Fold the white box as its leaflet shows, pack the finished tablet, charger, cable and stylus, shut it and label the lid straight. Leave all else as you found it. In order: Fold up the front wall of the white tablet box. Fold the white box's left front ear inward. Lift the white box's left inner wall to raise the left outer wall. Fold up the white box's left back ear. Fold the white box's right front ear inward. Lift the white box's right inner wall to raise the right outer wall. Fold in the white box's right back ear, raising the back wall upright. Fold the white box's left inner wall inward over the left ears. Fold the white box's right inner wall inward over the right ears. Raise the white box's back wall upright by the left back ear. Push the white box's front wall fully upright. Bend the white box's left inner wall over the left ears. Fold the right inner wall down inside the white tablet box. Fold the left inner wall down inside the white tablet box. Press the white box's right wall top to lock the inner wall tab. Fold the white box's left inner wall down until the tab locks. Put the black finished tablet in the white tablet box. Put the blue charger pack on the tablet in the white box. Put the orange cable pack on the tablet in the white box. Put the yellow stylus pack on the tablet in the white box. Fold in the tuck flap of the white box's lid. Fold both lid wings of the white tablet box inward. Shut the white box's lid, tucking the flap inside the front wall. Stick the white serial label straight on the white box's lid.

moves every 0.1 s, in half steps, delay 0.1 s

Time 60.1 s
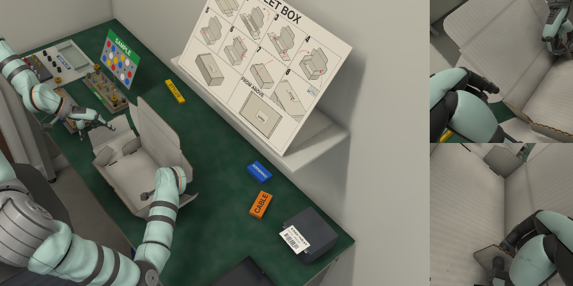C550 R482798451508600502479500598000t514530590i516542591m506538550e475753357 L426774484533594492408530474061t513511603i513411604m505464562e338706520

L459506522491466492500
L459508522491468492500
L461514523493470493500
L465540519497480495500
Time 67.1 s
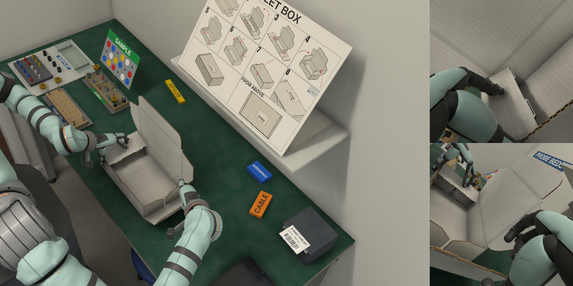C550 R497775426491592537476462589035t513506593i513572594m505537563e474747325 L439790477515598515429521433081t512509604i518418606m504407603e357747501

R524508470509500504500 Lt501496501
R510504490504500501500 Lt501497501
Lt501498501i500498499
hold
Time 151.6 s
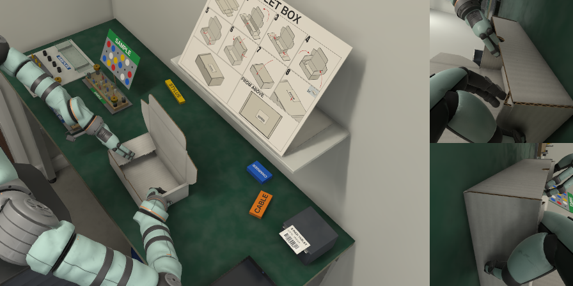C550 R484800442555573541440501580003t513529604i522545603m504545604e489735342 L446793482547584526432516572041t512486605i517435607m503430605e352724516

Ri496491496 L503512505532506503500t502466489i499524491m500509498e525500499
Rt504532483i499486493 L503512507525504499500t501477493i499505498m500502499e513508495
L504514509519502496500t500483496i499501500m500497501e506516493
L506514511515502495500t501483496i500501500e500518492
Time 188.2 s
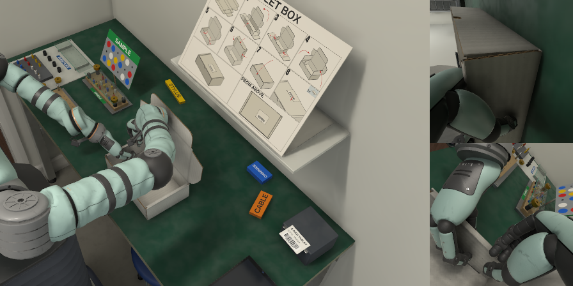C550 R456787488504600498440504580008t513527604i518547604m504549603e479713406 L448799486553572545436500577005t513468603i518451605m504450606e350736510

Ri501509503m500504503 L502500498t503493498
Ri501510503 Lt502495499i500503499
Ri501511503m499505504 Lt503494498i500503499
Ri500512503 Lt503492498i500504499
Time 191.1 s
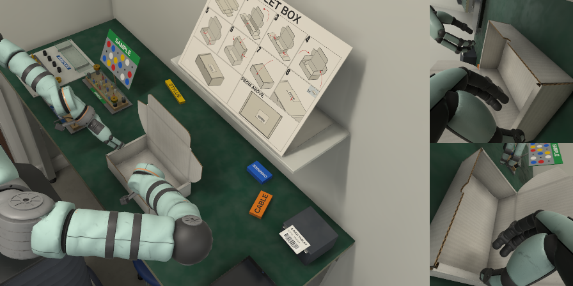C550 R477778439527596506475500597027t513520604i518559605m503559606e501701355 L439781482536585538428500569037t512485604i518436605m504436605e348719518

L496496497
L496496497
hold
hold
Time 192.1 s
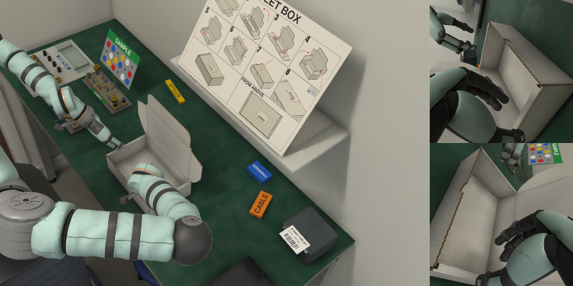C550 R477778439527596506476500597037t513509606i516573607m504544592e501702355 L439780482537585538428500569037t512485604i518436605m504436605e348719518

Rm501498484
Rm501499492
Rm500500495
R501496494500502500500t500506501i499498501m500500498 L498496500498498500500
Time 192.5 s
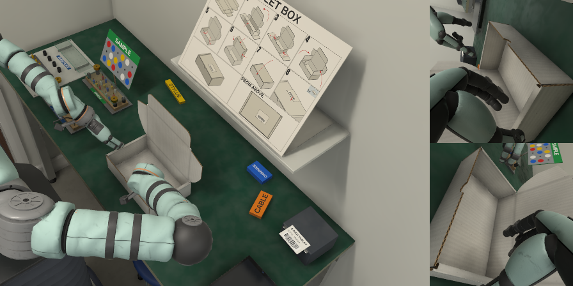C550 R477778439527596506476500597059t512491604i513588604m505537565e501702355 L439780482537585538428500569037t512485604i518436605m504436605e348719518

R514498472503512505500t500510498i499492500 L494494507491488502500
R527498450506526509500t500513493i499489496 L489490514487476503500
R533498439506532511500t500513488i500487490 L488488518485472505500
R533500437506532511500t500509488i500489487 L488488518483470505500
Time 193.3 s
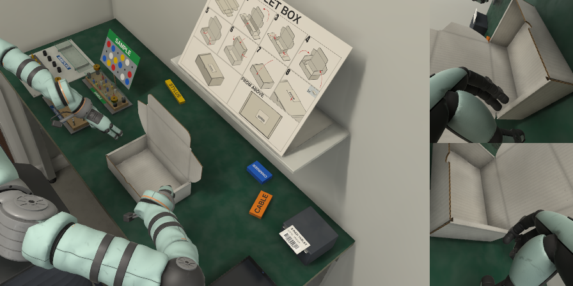C550 R487778420516599506511492599032t513509595i513570597m505537562e497701332 L435778488521593530410506542037t512485604i518436605m504436605e342719518

R533500437506532509500t501517496i502482494m500500497 L488490520485470505500
R533500437506532509500t500498499i500501498m500500501 L488488520485470505500
R533500437506532511500i499507499 L486490520483470505500
R534502435506532509500 L485490521483470505500
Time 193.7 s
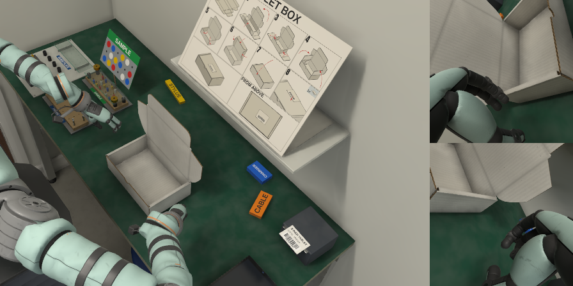C550 R495779406509599508536490593016t513520591i514559591m505537560e492699319 L432776492511597521402507520037t512485604i518436605m504436605e339718518

R535512428512528500500 L487490522483470505500
R537522418517524489500 L487490522485472505500
R536526414518522483500e463506453 L486490520485472505500
R536526414520520482500 L488490520485472505500
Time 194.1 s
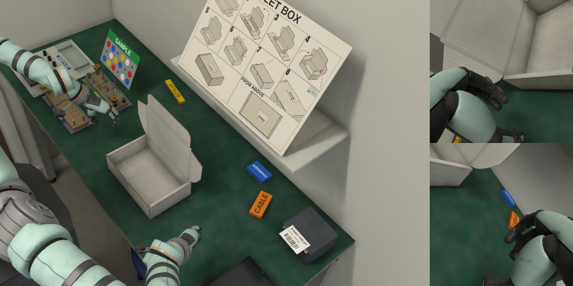C550 R502781393509599513553484583030t513510591i513568591m505537563e484697307 L430775496504599511400505499037t512485604i518436605m504436605e337716518

R534526413520520484500 L490492516487476503500
R534528415518520483500 L494492511491484502500
R534528415518520483500 L495494505496492501500
R531526417520520484500
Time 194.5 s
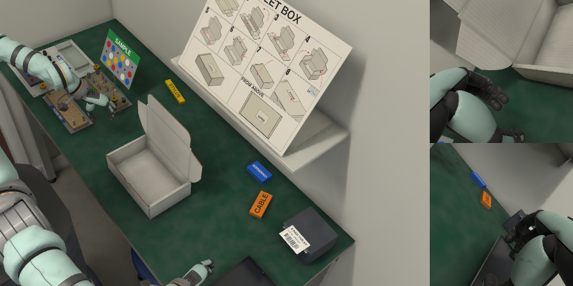C550 R512788372526593525563464569030t513510591i513569591m505537563e477699299 L427773500500600500402500479037t512485604i518436605m504436605e335714518

R524518433515516487500 L498498500
R515512456510510490500
R506506479505506495500
R499500494
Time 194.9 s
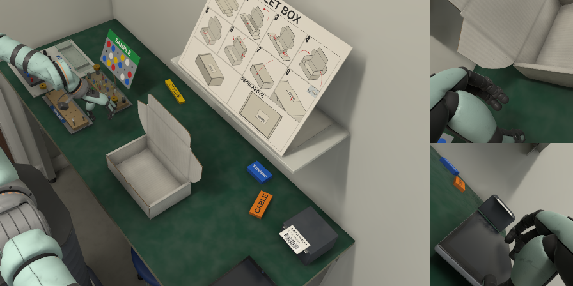C550 R518792358536588531566452557030t513510591i513569591m505537563e472704295 L427773500500600500403500478037t512485604i518436605m504436605e335714518

hold
hold
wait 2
R498496502
L498498502
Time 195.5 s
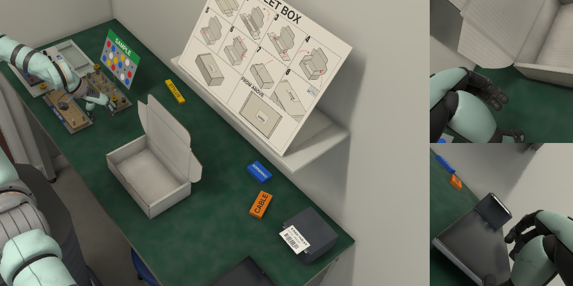C550 R518793357538587532567450555030t513510591i513569591m505537563e472704295 L427773500500600500402500478037t512485604i518436605m504436605e335714518

hold
hold
hold
R496516501
R496534501500502498500e499538506
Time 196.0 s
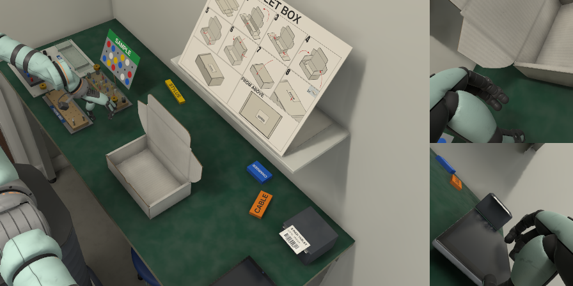C550 R518793357538587532567450556030t513510591i513569591m505537563e472704295 L427773500500600500403500478037t512485604i518436605m504436605e335714518

R500534502
R503526505 L498498500
R510514510
R516502513
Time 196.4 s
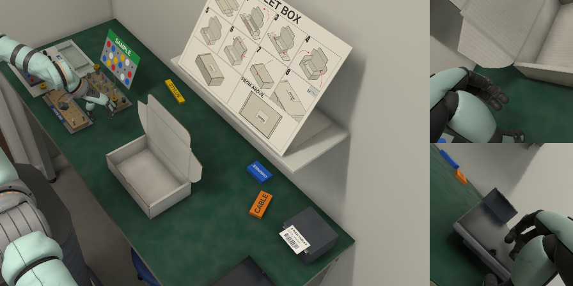C550 R519800358539586532567449555030t513510591i513569591m505537563e472712296 L427773500500600500403500478037t512485604i518436605m504436605e335714518

R517496516
R515494515t500502500i500498500
R509488508t500504499i500496499m500500499
R500478500t500502500i500498500m500500499
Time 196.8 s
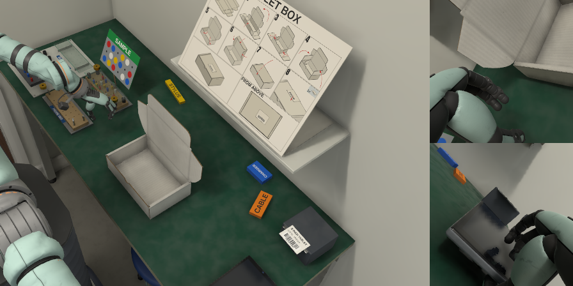C550 R522801361539586532567449555030t513510591i513568591m505537563e473714298 L427773500500600500403500478037t512485604i518436605m504436605e335714518

R498466498t500503500i500498500
R498454502t501508499i501494499m500500498
R501444504t501514497i502488497m500500497
R507438507t501514496i502488496
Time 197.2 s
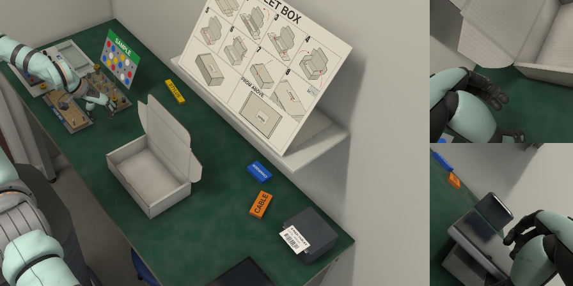C550 R523793361539586532567449555021t513516591i514562590m505537561e473708297 L427773500500600500403500478037t512485604i518436605m504436605e335714518

R512434511t501511497i501491497m500500497
R519436516t500505499i500497499
R529440526t501503499i500499500m500500497
R538444534i500501501
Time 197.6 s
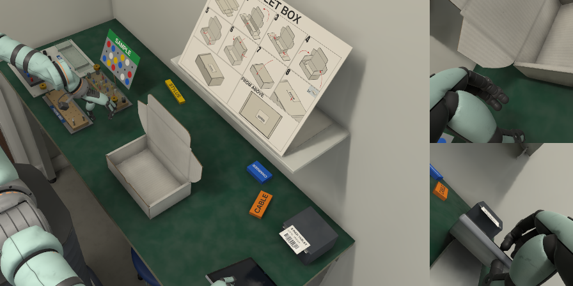C550 R527780364539586532567450555006t514526589i515552587m505537557e475697297 L427773500500600500403500478037t512485604i518436605m504436605e335714518

R534454532i500500501m500500498
R528462524m500500498
R521468517i500499499m500500498
R516474513i500500499m500500498
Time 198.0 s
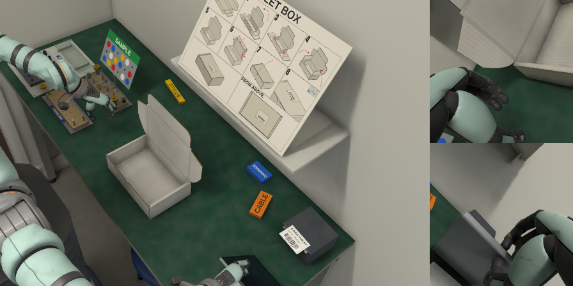C550 R534771371539586532567450555005t515528588i515552588m505537555e477693299 L427773500500600500402500478037t512485604i518436605m504436605e335714518

R508482510i500499500m500501498
R503490505i500501501
Ri500500501m500501499
R496498497t500503499i500498499
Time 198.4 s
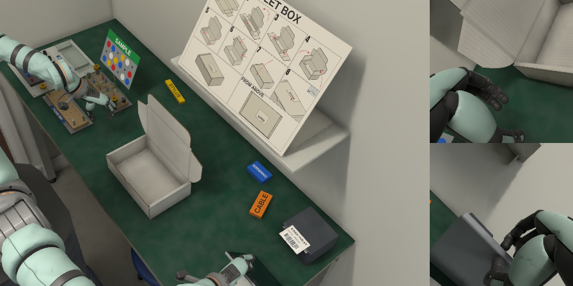C550 R536769372539586532567450555005t515528588i515552588m505538552e477692300 L427773500500600500402500478037t512485604i518436605m504436605e335714518

Rt500506498i501491497
Rt502515494i502487495
Rt502514494i502488496
Rt502515493
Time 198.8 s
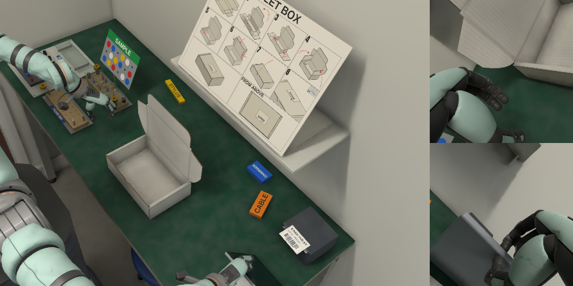C550 R536769372539586532567449555001t515530588i516548588m505538552e477692299 L427773500500600500403500478037t512485604i518436605m504436605e335714518

R498498500t502516492i502488494
Ri502487493
R498496500t502516491i502486493
R492474500500500502500
R487448501497498505500
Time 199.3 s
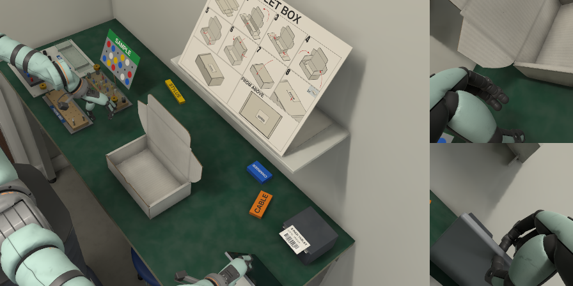C550 R536768372539586532567449555000t515530590i516548590m505538552e477691299 L427773500500600500403500478037t512485604i518436605m504436605e335714518

R491422514489496512500
R494404531482496519500t502516489i503486489
R488416549481496521500
R484440558484496517500
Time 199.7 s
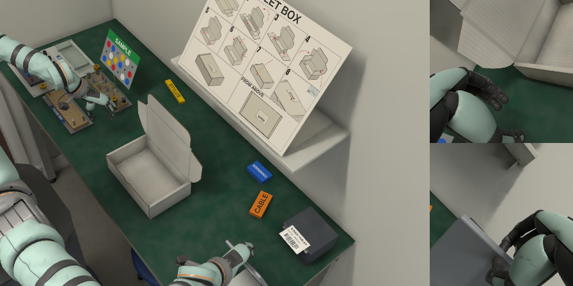C550 R535754375531592525570460560000t514531590i515548591m505538552e476677301 L427773500500600500403500478037t512485604i518436605m504436605e335714518

R482456560486494518500
R480464569484488519500t504515491i503485488
R473472582481480521500
R453476580487472514500
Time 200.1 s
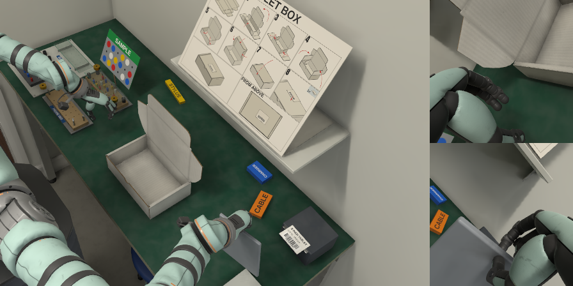C550 R531744389517597515571477567000t514531590i516549591m505538552e479679304 L427773500500600500403500478037t512485604i518436605m504436605e335714518

R434476572495466505500e525516526
R430478561500464500500
R436480554502464500500
R440482553500462500500
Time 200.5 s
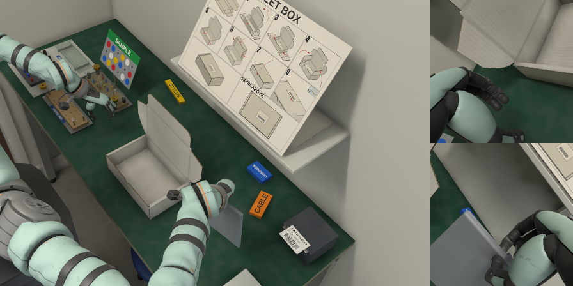C550 R519740405508599512553486583000t515531590i515548591m505538552e485685310 L427773500500600500402500478037t512485604i518436605m504436605e335714518

R442484553500462500500
R442484555502462500500
R441484557502462500500
R441484557500464500500
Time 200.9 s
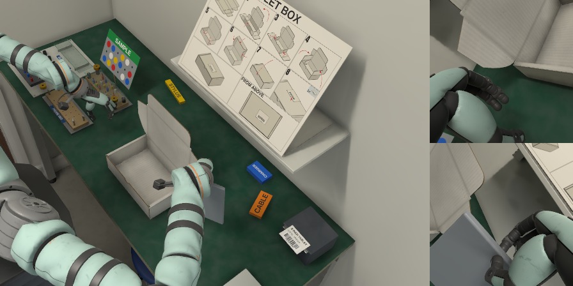C550 R506738417505599513527486595000t515531590i515548591m505538552e490689316 L427773500500600500403500478037t512485604i518436605m504436605e335714518

R441486557500464500500
R443488558500462500500
R445490558502462502500
R449492551506464501500
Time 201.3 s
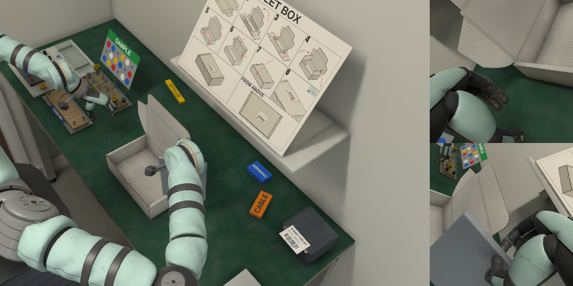C550 R495736429502599514503486599000t515531590i515548591m505538552e496695328 L427773500500600500403500478037t512485604i518436605m504436605e335714518

R453494541510464502500
R455496538512464502500
R457498538513466505500
R463498541513466505500
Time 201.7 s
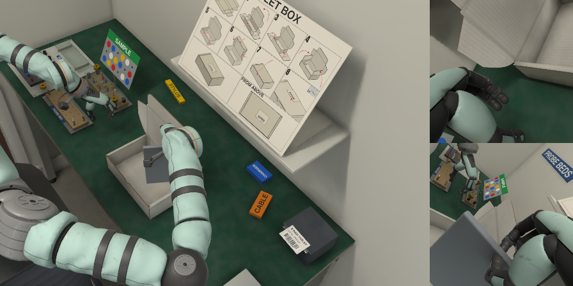C550 R483735441495598518472481594000t515531590i515548591m505538552e499702339 L427773501500600500403500478037t512485604i518436605m504436605e335714518

R465498542511464504500
R466500544511464506500
R468500546511468506500
R460500553513476507500
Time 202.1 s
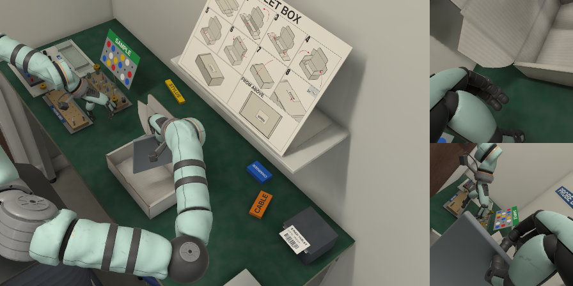C550 R475736451485596524449472581000t515531590i515548591m505538552e500710351 L427773501500600500403500478037t512485604i518436605m504436605e335714518

R453500560513484509500
R457500552t501515491
R466498538
R480496518502500500500
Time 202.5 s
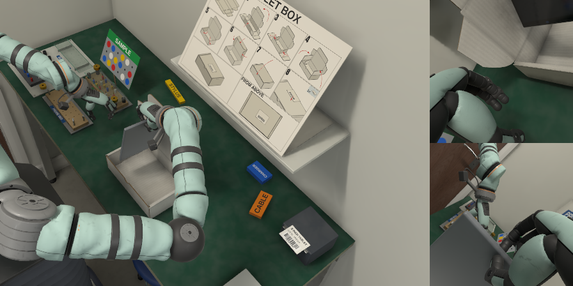C550 R466737464476593528440463572000t515531590i515548591m505538552e498716365 L427773501500600500403500478037t512485604i518436605m504436605e335714518

R493494505
hold
hold
R499494496
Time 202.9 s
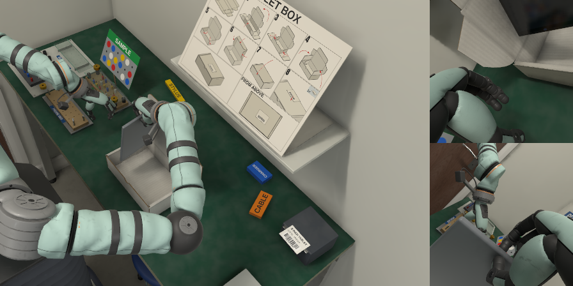C550 R464737467476593529440463571000t514531590i515549591m505538552e497717368 L427773501500600500402500478037t512485604i518436605m504436605e335714518

hold
R495502503500504500500 L500498498500504500500t500498500i500501500m500501500
R486518518500508502500t503514493 L505498495500512500500t501493499i500504499m500503499
R480532529499512504500t503513493i503486489 L510498492500520500500t500497500i500504500m500504500
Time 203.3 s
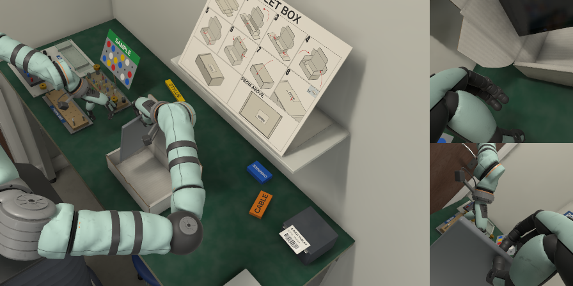C550 R464737467476593529441463572000t514531590i515549591m505538552e497717368 L427773501500600500402500478037t512485604i518436605m504436605e335714518

R477534532497514504500 L514500491502528502500t500493499i500505499m500503499
R480542527497512504500 L517500489502534502500t500501500i500500501m500501500
R487558516 L519500488500534502500t500500501i500501500
R491562506 L519500488500534502500t501494499i500505499m500503500
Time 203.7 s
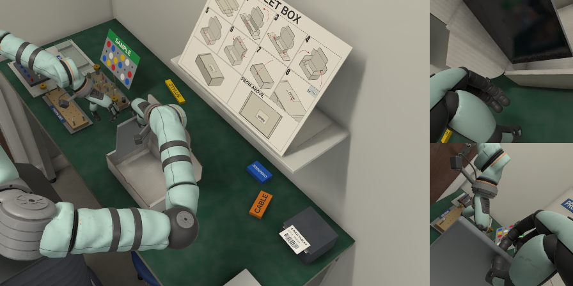C550 R459746474477593529449463578000t514531590i516548591m505538552e494721373 L430774499498600500400498499026t513479604i518441605m504440605e339713519

R493548503 L519498486502536500500t500498501i500504500
R496530501 L519500486502536500500t500497500i500504500m500504500
R496516501 L517500487502534502500t499498501i500503501m500504501
R499512494t501507497i501492495 L517500487502534502500t500497500i500504500m500504500
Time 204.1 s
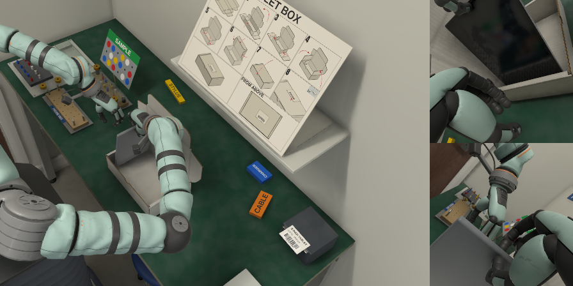C550 R458758476477593529450463578000t514531590i516548591m505538552e491729374 L435775497497600502403497526021t513477604i518444605m504442605e345712520

R510512482500498500500t500501500i500499500 L517500487502534502500t500496500i500504500m500505500
R519520469500496498500t500499500i500501500 L519502488502536502500t500496500i500505500m500505500
R524524464500496498500t500498500i500502500 L520500490502536502500t500496500i500504500m500505500
R528524463500496498500i500501500 L518500490500534502500t500496500i500505500m500505500
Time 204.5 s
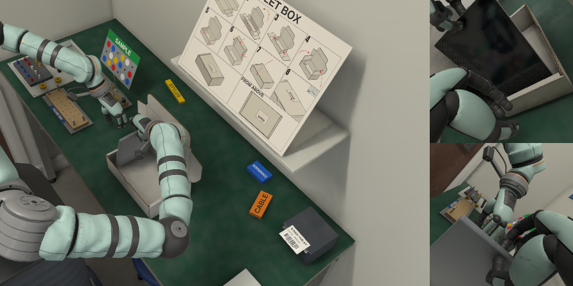C550 R460762473477593529448463577001t514530590i516549591m505538552e491731371 L439776494496600503414495550012t513473604i518449605m504448605e352713520

R528528463500496498500i500501500 L517500487500534502500t500496500i500505500m500505500
R526534462498494498500t500495501i499505500m500500501 L518500483502528502500t500496500i500505500m500505500
R526540464499494496500t501492501i499507500m500499505 L521502476502514500500t500496500i500505500m500505500
R525542468499494496500t501494500i499504500m500499504 L527504469t500495500i500504500m500504500
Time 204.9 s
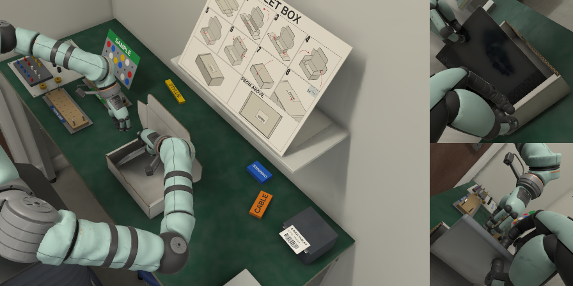C550 R466768465477593528445464575005t514527590i516551591m505538552e490734364 L443777492495600504429493570002t513469605i518454606m504454605e360715519

R521546470497494495500t501491501i499506501m500500505 L531510459m500501499
R518548473497496495500t500493500m500500505 L532516455t500491497i499508497m500503498
R517552475497496495500t499492500i498506500m500500505 L531522459t502482492i498513494m500506497
R515552477497496495500t499495499i499505500m500499504 L528530465t501487495i499510496m500505499
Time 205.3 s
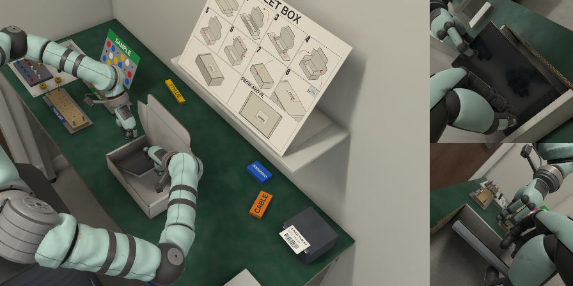C550 R472779458479594526441466574019t514516591i515558592m505537558e488738360 L450780484495600505430493571000t513465605i518457606m504457604e368718516

R514552482495498495500t499494498i499505500 L520542473t501497499i501504499m500501501
R509552486495500495500t499495498i500506500 L512550480t502498499i502503499
R504548491495500495500t498495498i499505500 L507552487t501498499i500503499
R503542495t498494499i499505500e491508513 L502546492m500501499
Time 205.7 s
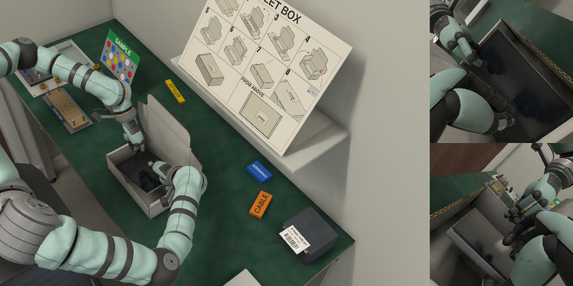C550 R475790454481595523439470573027t514510591i514564592m505537562e485742359 L455787478495600505430493571000t512464604i518458606m504459605e375724512

R501534496496500497500 L500538498
R500524498496502497500t500497498 L498530500
R501516496 L498520500
R499508496498500498500t501499498 L498512498
